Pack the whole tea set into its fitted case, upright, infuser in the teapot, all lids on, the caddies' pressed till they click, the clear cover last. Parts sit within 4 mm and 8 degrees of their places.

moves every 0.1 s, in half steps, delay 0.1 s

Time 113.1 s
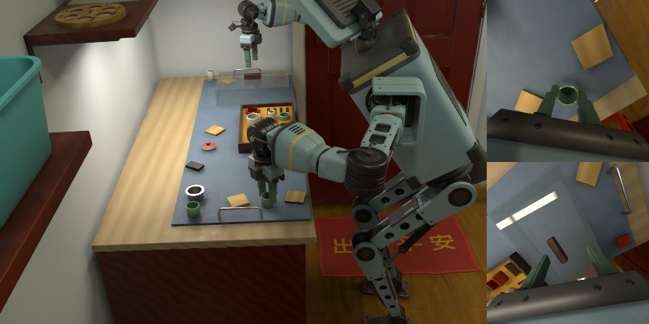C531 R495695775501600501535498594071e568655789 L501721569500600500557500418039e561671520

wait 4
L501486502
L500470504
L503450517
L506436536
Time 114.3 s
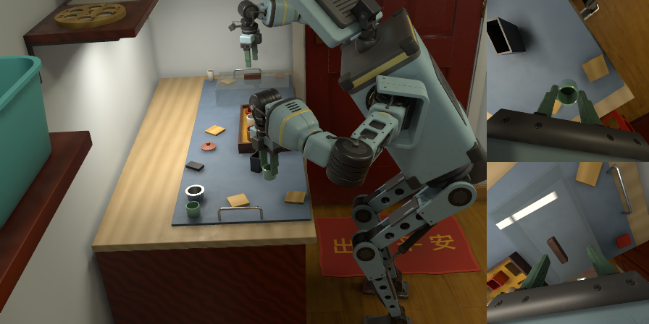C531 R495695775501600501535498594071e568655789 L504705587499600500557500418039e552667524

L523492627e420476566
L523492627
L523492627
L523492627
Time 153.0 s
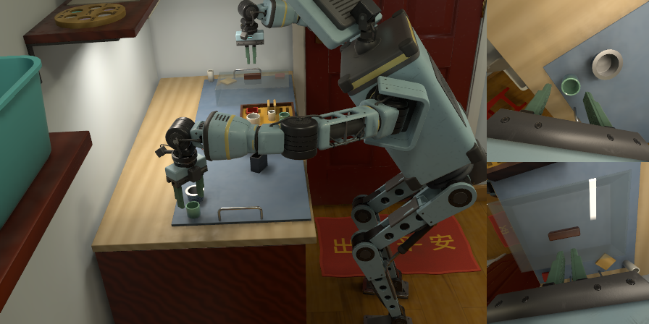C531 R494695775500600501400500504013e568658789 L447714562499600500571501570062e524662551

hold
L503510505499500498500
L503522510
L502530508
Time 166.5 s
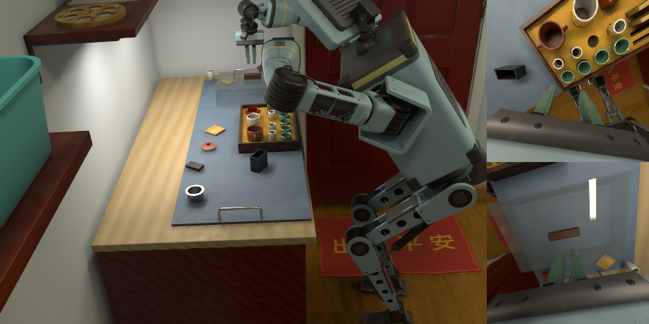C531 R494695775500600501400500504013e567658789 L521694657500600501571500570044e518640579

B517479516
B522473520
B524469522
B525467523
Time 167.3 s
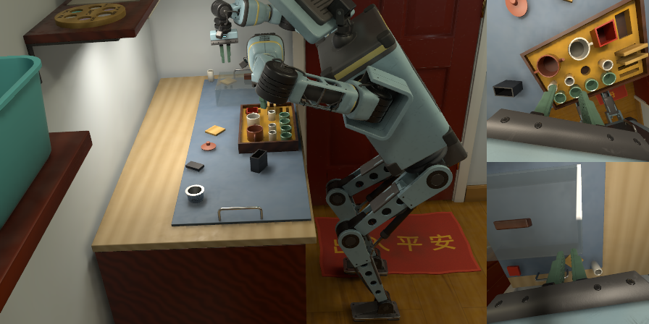C531 R466695785500600501400500492013e539658807 L507694671500600501563500578044e513640592

B509488509
hold
hold
hold
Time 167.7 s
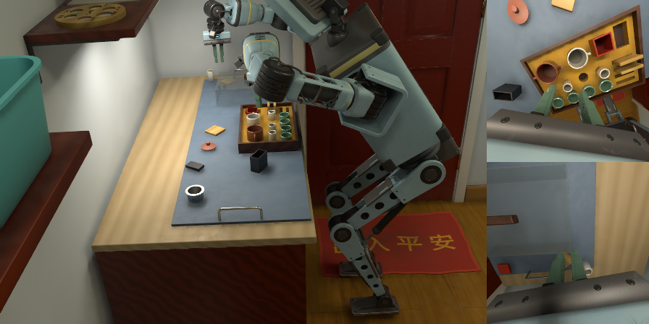C531 R460695786500600501401500490013e531658811 L504694673500600501561500579044e511640595

hold
hold
L489504504500490500534
L477508508500480500500
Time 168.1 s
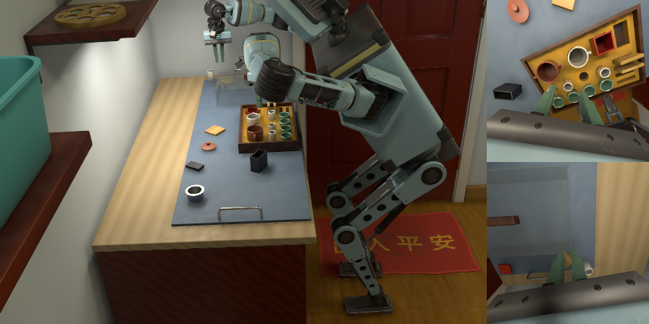C531 R461695786500600501401500490013e531658810 L504694673500600501560500580045e511640595

L463516516500466500500
L450522521500452500500
L437528526500440500500
L429530529500434500500e486502545
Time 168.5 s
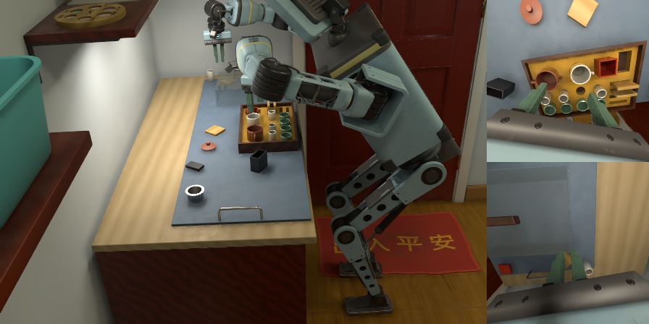C531 R461695786500600501401500490013e531658810 L495697677500600500535500594078e509642599

L425532531500430500500
L424532532500428500500
L424534532500428500500
L424534532501428502500
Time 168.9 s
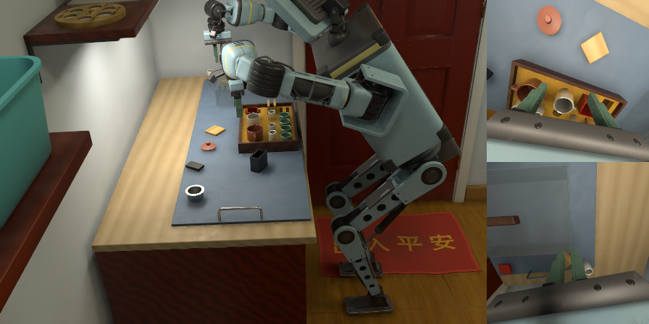C531 R461695786500600501401500490013e531658810 L479705683501600500483500598078e506644609

L424534532501428502500e486520561
L427536530500432500500e490520563
L439536525500442500500
L452534520501456502500
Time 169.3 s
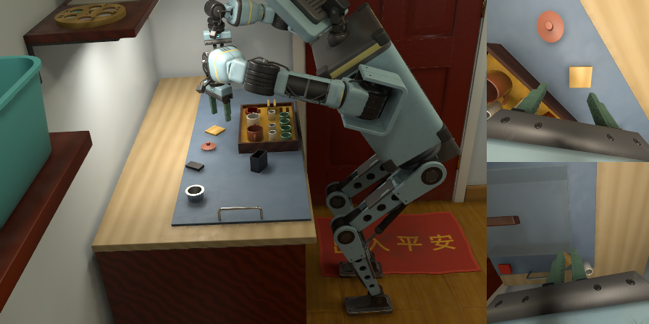C531 R461695786500600501401500490013e531658810 L463712690501600500436501577078e503648622

L468526513501472502500
L485520506499486503500
L495512503
L501504502500498500500
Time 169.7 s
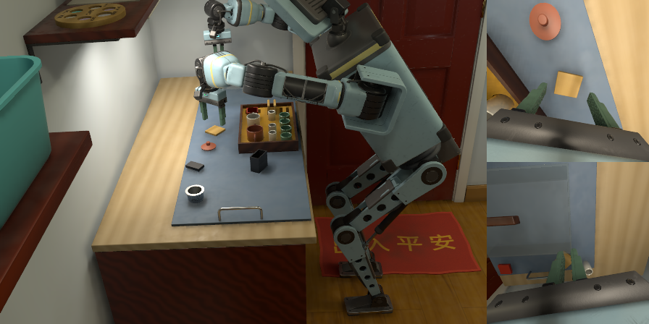C531 R461695786500600501401500490013e531658810 L457718692500600500423500564078e501653628

L500500500
hold
hold
hold
L501514502
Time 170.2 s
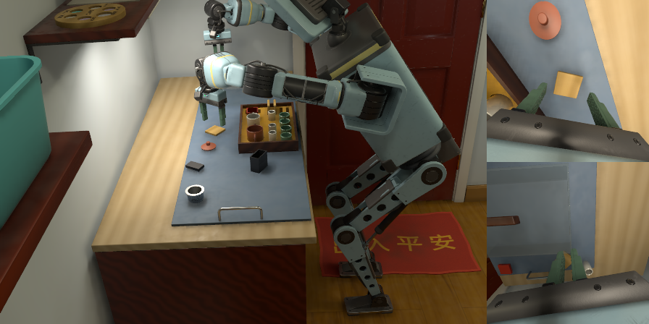C531 R461695786500600501401500490013e531658810 L457718692500600500423500563078e501654629

L501528502
L500538500
L500538500
L500530500
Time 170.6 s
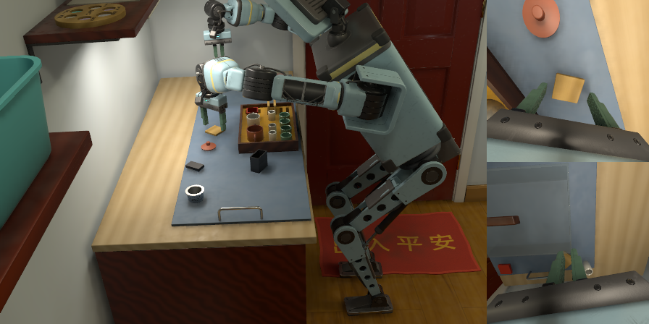C531 R461695786500600501401500490013e531658810 L457724692500600500423500564078e501656629

L498518501
L500510500
hold
hold
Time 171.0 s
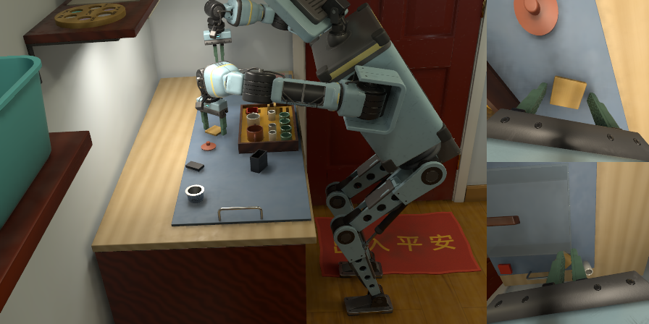C531 R461695786500600501401500490013e531658810 L457728693500600500423500564078e500659629

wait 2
L500498500500500500460
L500498500500500500460
L500500500500500500460
L500500500500500500460
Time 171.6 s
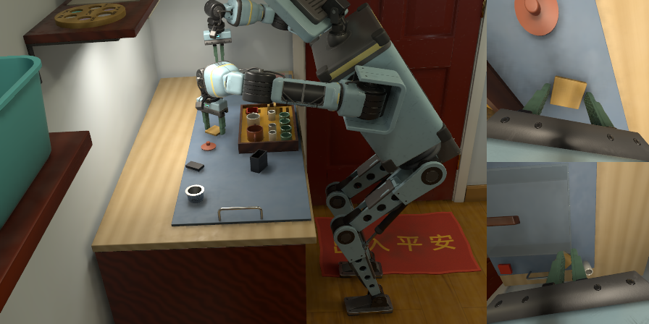C531 R461695786500600501401500490013e531658810 L457727693500600500423500564066e500659629

L500500500500500500490
L500500500500500500490
L500500500500500500490
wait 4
R506498490501508497514 L500488500
R513494479501518493500 L505472502502498499500e504480495
R522490462500530488500 L518450504508494493500e506470485
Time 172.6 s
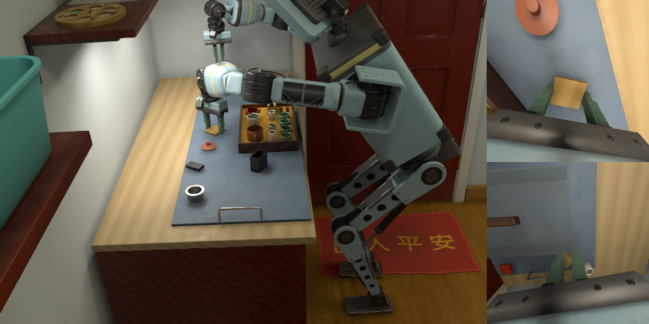C531 R461695785501600501400501492021e531658810 L457726693500600500423500564055e500658629

R531488448497540483500e491476484 L533434506517490486500
R539486434497550479500e487480482 L560420512533482477500
R543484425494558478500 L585416516545474470500
R544484420492562477500 L596420519553470468500
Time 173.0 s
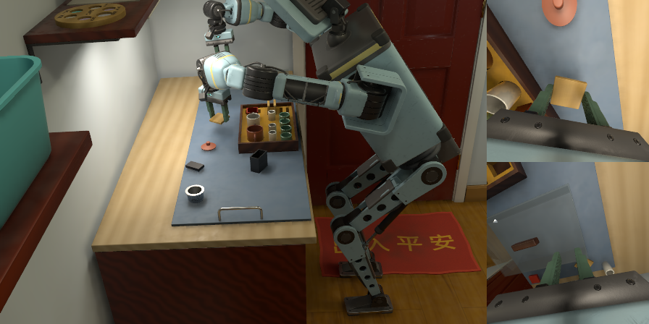C531 R467692775512599498403512521027e529655807 L465713694509599514418500557055e501652621

R543484421489562476500 L597428521556470469500
R543484421485562478500 L586438518552474473500e522516400
R542484419484562479500 L570450514544478480500e522514421
R539482418481562483500 L548464512532484487500e517516445
